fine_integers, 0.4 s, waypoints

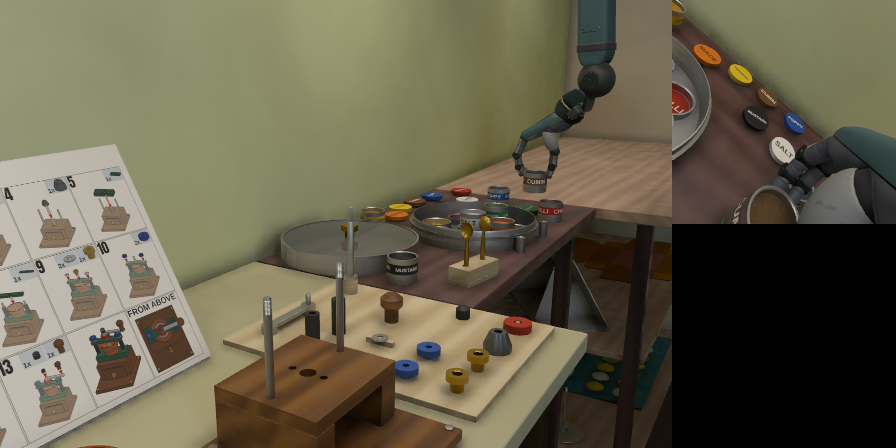R 464 -75 963, 0 -1 -100, 98 -21 0, 44, tips 15 17 124, 24 76 125, 6 76 125. Base. Camera 160 1484 1250, 45 -86 -26, -89 -46 -1
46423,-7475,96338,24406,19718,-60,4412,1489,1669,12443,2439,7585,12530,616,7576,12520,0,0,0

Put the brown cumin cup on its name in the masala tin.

46549,8186,96904,20277,23993,-12,2919,1705,3977,12007,2282,6372,12329,608,6445,12228,-11,0,-1
